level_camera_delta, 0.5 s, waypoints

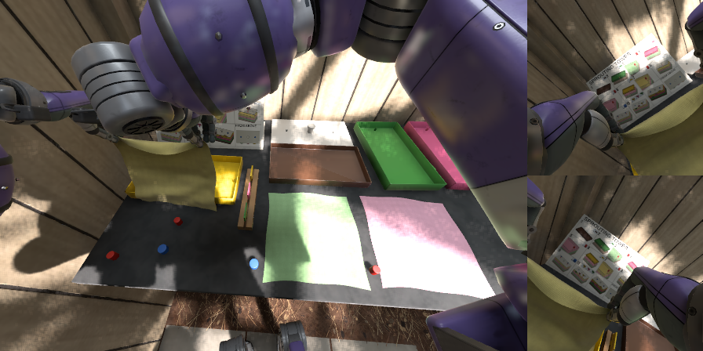R -147 263 322, 1 98 19, 7 -19 98, 0, tips 15 36 126, 21 51 126, 3 50 127, -13 47 122. L -353 262 338, 1 98 19, -7 19 -98, 0, tips 15 -37 125, 22 -50 125, 4 -48 126, -13 -47 122. Base. Camera 481, 0 78 63, 100 0 0

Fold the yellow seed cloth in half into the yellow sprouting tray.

R501509513499500500500t501516495i499491497m501494497r500500500 L501510513499500500501t501485495i499506498m500504498r500500500 B500500500
